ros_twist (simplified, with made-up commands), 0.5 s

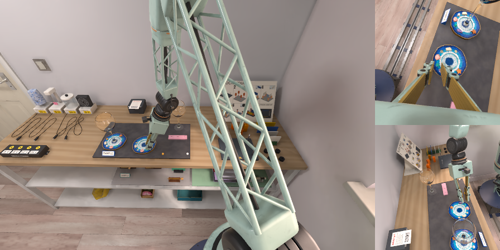R 705 94 73, 18 36 -92, 95 -31 6, 25. Base. Camera 55 172 784, 66 -34 -67, -46 -89 0

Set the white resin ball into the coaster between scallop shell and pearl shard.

twist: {linear: {x: -0.099, y: -0.159, z: 0.036}, angular: {x: -0.71, y: -0.11, z: 0.40}}
gripper: {position: 0.025}
cmd_vel: {linear: {x: 0.000, y: 0.000}, angular: {z: 0.000}}
